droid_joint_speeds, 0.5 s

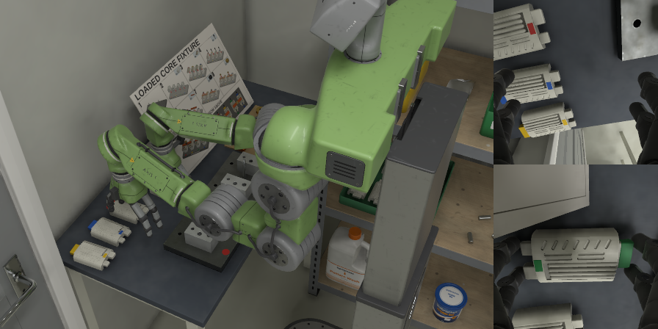R joints -16 12 49 32 142 114 -17, 571 -57 16, 0 0 -100, -100 9 0, 113, tips 18 -65 147, 18 64 147, -18 63 147, -18 -64 146. L joints -8 0 69 37 50 -135 47, 546 132 93, -2 0 -100, -98 20 2, 126, tips 19 72 147, 18 -71 146, -18 -71 147, -18 70 146. Torso joints 780. Base. Camera -235 961 1355, 34 -63 -70, -89 -46 -2

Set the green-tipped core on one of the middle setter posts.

[0.00, -0.02, 0.01, 0.01, 0.00, 0.01, 0.00, 0.09, 0.000, -0.003, 0.000, 0.000, 0.009, 0.000, 0.000, -0.012, 0.000, 0.000, -0.008, 0.000, 0.10, 0.84, -0.83, -0.40, -0.35, 0.60, -0.09, 0.00, 0.000, 0.000, 0.000, 0.000, 0.000, 0.000, 0.000, 0.000, 0.000, 0.000, 0.000, 0.000, 0.000, 0.000, 0.000, 0.000]
